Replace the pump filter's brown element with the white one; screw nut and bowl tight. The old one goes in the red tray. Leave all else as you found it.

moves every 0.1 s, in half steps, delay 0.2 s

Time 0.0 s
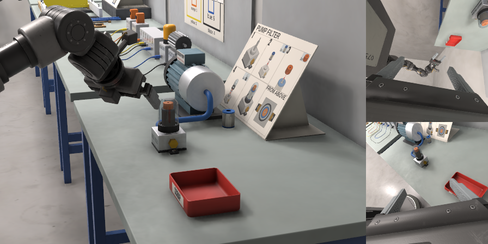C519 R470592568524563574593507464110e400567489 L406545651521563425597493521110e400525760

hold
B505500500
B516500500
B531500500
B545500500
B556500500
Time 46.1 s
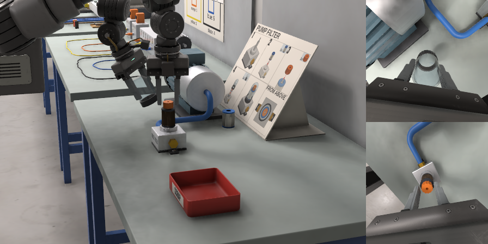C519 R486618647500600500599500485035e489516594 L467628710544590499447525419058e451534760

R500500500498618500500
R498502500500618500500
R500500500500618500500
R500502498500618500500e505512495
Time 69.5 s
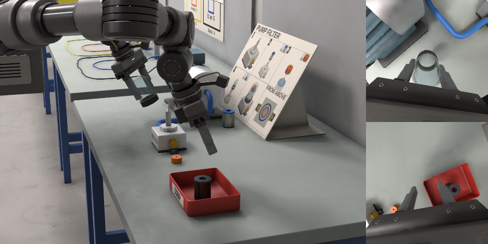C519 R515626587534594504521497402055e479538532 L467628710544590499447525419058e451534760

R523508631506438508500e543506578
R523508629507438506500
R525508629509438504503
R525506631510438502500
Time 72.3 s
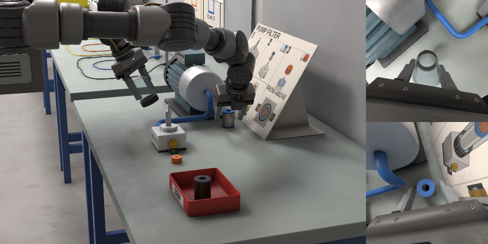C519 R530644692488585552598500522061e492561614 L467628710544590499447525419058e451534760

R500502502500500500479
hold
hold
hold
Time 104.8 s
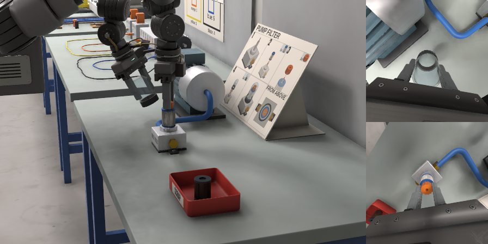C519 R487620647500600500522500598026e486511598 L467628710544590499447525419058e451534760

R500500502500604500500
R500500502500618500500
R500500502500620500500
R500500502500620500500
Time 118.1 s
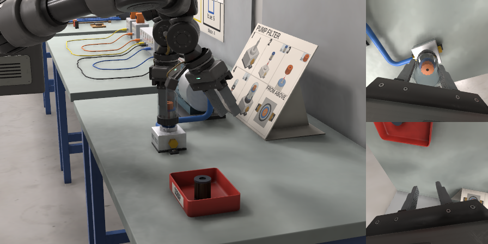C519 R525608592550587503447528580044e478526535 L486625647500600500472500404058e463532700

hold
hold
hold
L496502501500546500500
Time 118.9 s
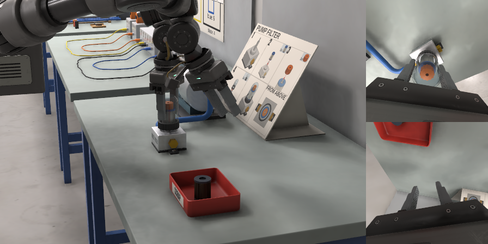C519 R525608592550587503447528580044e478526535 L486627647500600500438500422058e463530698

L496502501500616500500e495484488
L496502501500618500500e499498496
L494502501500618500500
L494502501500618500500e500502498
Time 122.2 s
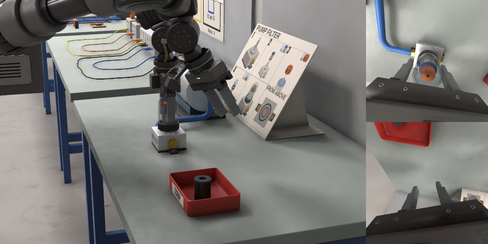C519 R525608592550587503447528580044e478526535 L486628647500600500528500404067e459522693

L498498500500410500500
L500500500500386500500
L500500502500382500500
L502500500500384500500
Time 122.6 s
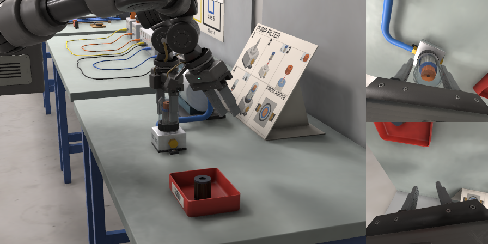C519 R525608592550587503447528580044e478526535 L486627647500600500564500424067e461526696

L500500500500382500500
L500500500500382500500
L500498500502384500500
L500500500502382500500
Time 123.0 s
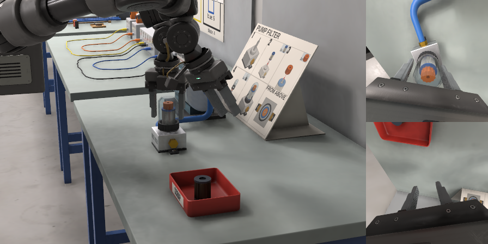C519 R525608592550587503447528580044e478526535 L486627647500600499600500496067e463532699

L498500500500382500500e505524503
L498500500500382500500e503510507
L500498500500384500500e501506502
L500498500500382500500e500502498
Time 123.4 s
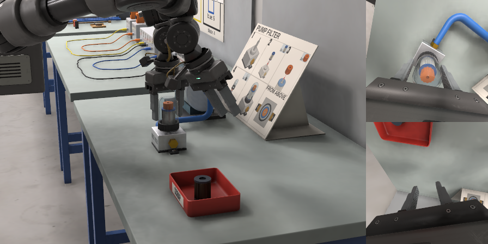C519 R525608592550587503447528580044e478526535 L486627647500600500570500571067e464537700

L500500500500382500500e499496496
L500500500500382500500e499496496
L500500500500384500500e499494498
L500500500500382500500
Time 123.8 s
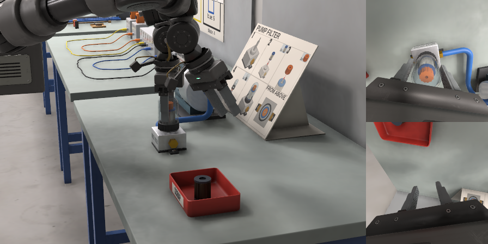C519 R525608592550587503447528580044e478526535 L486627647500600500494500600067e464537700

L498500501500382500500e500500500
L498498501500382502500e500500500
L500498500500384502500e499496496
L500500500500384500500e499496496
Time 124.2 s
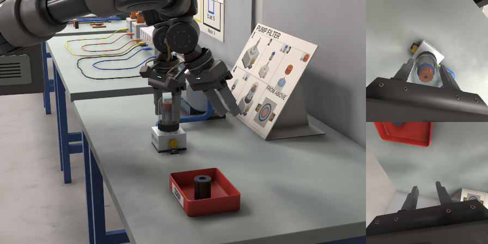C519 R525608592550587503447528580044e478526535 L486627647500600500422500563067e464537701

L500500500502382500500e500500500
L500500500500382500500e500502500
L500500500500382500500e501504504
L500498502500382500500e500496502
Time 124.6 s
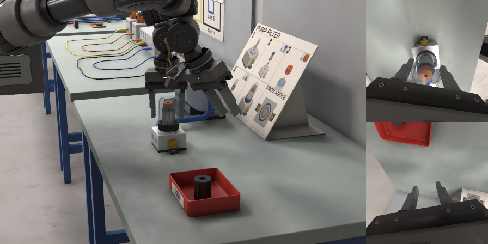C519 R525608592550587503447528580044e478526535 L486627647500600500401500485067e464537700

L500498500500390502500
L500500500500428500500e500504498
L500500500500472500500
L500500500500496500500
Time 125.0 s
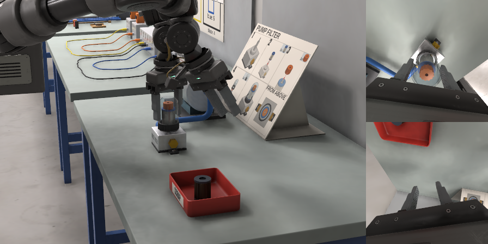C519 R525608592550587503447528580044e478526535 L486627647500600500441500419067e465538700

L500500500500500500460
L498500500500500500460
L498500501500500500460
hold
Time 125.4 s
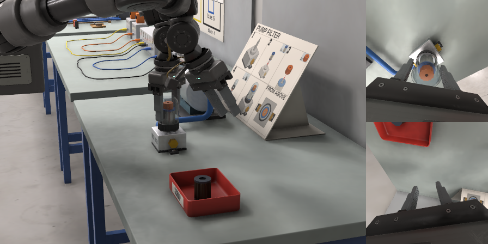C519 R525608592550587503447528580044e478526535 L486627647500600500446500416067e464537700

L499500498500500500460
L499500498500500500490
L499500498500508500490
L499500498500548500490
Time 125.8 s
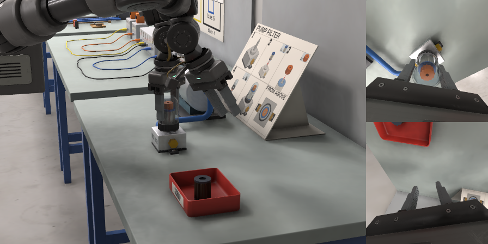C519 R525608593550587503447528580044e478526535 L486627647500600500446500416057e464537700

L499500498500590500500
L499500498500612500500
L499500498500620500500e491468486
L497500497500620500500
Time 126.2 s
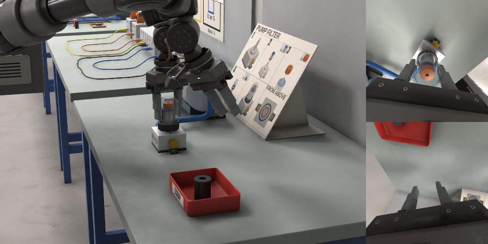C519 R525608593550587503447528580044e478526535 L486627647500600500408500462057e464534699

L497500497500620500500
L495500497500620500500
L495500497500620500500
L493500496500620500500e496488493
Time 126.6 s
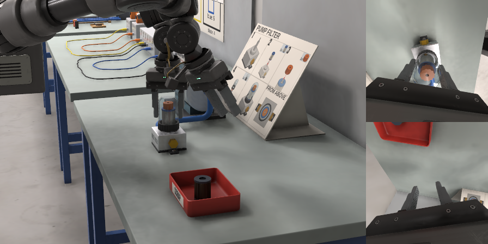C519 R525608593550587503447528580044e478526535 L487627647500600500406500534057e462528697

L493500496500622500500e499498496
L492500498500620500500e501504502
L490500498500620500500e500500500
L490500498500620500500e500498500
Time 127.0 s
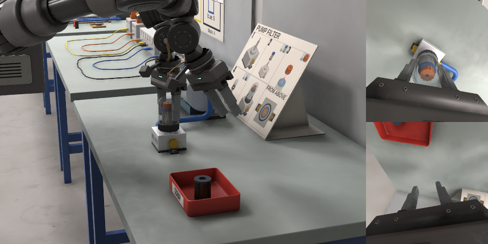C519 R526608592550587503447528580044e478526535 L487627647500600500462500592057e461527696

L490500500500620500500e500498500
L490500500500622500500e500500502
L491500502500622500500e500500502
L491500502500620500500e501502502
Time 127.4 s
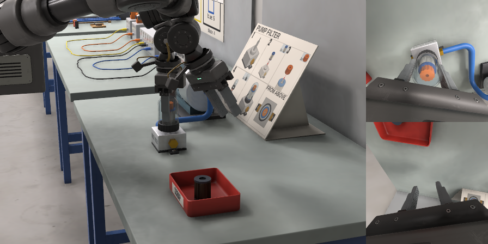C519 R526608592550587503447527580044e478526535 L487627647500600500543500590057e461527696

L491500504500618500500e501500502
L493500504500620500500e501502502
L493500504500620500500e501502504
L493500504500618500500
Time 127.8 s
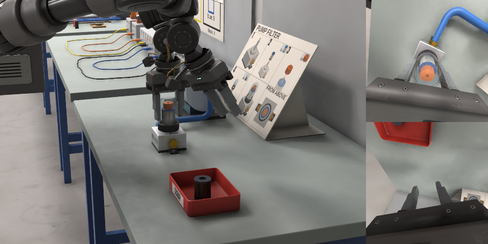C519 R525608592550587503447527580044e478526535 L487628646500600500596500528057e461527696

L495500505500618500500e500498502
L495500505500618500500e503506507
L497500505500620500500e501502504
L497500503500620500500
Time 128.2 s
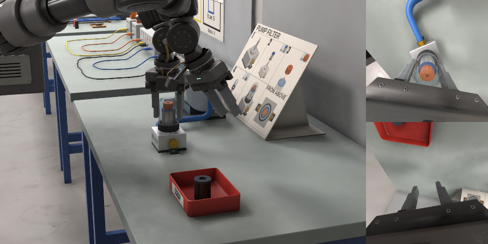C519 R525608592550587503447528580044e478526535 L486628646500600500586500449057e461527696

L497500503500612500500
L499500504500574500500
L500500502500532500500
hold
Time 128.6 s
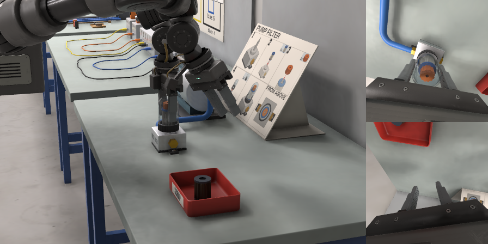C519 R525608592550587503447528580044e478526535 L486628647500600500529500404057e460524694

hold
L500500502500500500510
L500500502500500500509
hold
hold
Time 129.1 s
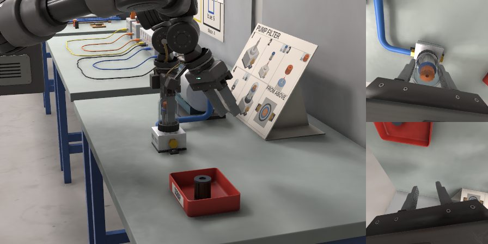C519 R525608592550587503447528580044e478526535 L486628647500600500528500404067e460524693

L500498500500492500500
L500498500500454500500
L498500500500412500500
L500502502500390500500
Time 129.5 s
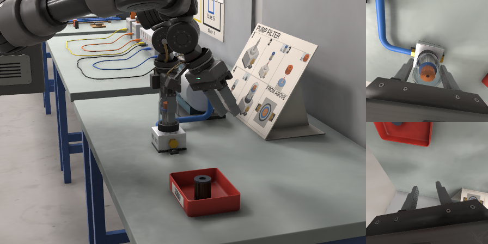C519 R525608592550587503447528580044e478526535 L486628647500600500547500412066e460524694

L502500500500382500500
L500500500500382500500
L498500500500382500500
L498500500500384500500
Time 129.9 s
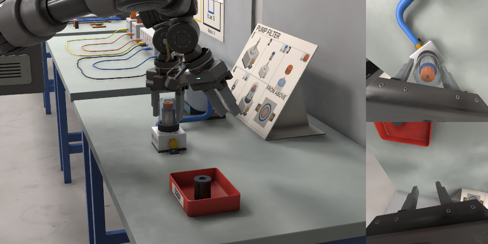C519 R525608592550587503447528580044e478526535 L486628647500600500594500465066e463531698

L500500500500384500500
L500500502502384500500
L500500502502384500500e502510500
L500500500500382500500e500502498
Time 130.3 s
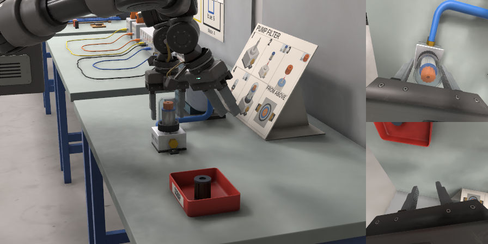C519 R525608592550587503447528580044e478526535 L486628647500600500589500545066e464537700

L498500500500384500500e500498500
L498500500500382500500e501504504
L500500500500382500500e500502500
L500500500500384500500e499498496
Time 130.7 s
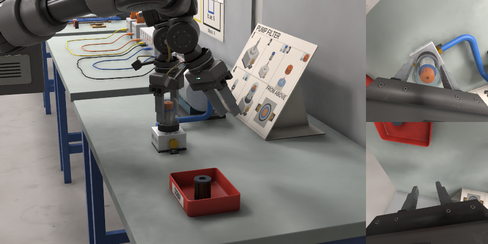C519 R525608592550587503447528580044e478526535 L486628647500600500527500596066e464537700

L500498500500384500500e500500500
L500498500500384500500e499496496
L500500500500382500500
L500500500500382500500e500500500
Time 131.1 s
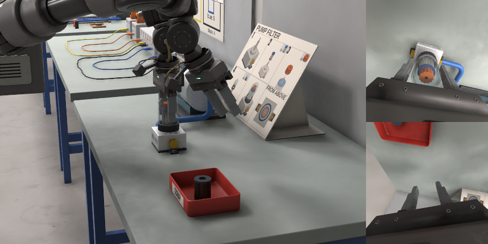C519 R525608592550587503447528580044e478526535 L486628647500600500439500579066e464537700

L500500502500382502500e500500500
L500500502500384502500e499494496
L498500500500384500500e499496496
L498498500500382500500e500500498
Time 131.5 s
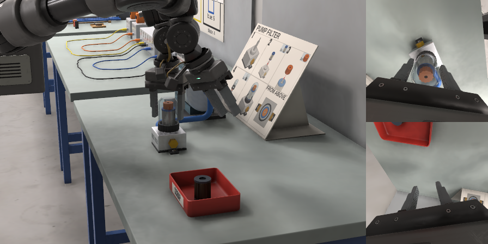C519 R525608592550587503447528580044e478526535 L486628647500600500402500519066e464537700

L500500500500390500500e500504498
L500500500500428500500
hold
hold
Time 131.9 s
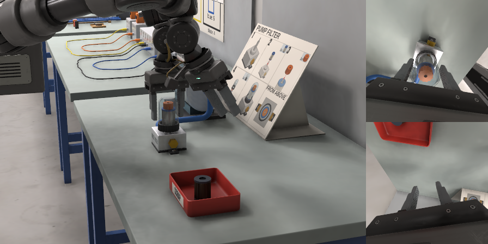C519 R525608592550587503447528580044e478526535 L486628647500600500413500450066e464538700

L500500502500500500460
L500500502500500500460
L498500500500500502460
L497500497500502502490
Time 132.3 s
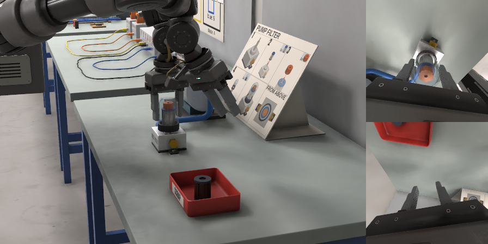C519 R525608592550587503447528580044e478526535 L486628647500600500415500448058e465538700

L497500497500508502490
L497500497500546502490
L497500497500586502500
L495500497500610500500e493468488
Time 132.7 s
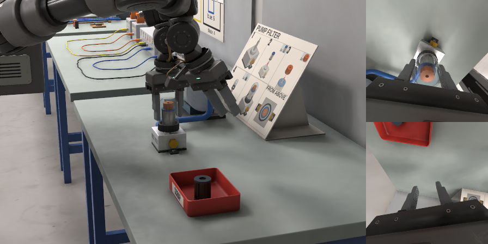C519 R525608593550587503447528580044e478526535 L486628647500600500406500466057e464537700

L495500497500614500500
L495500497500618500500
L495500497500616500500
L495500497500616500500e490472483
